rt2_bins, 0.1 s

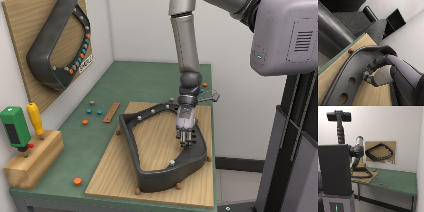R 338 46 46, 0 0 -100, 41 91 0, 8, tips 13 28 104, 20 49 105, 5 49 105, -8 35 50. Base. Camera 516 745 583, -11 -86 -49, -99 14 -1

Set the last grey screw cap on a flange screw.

0 128 128 127 128 128 128 255 128 128 128 128 128 128 128 128 128 128 128 128 128 128 128
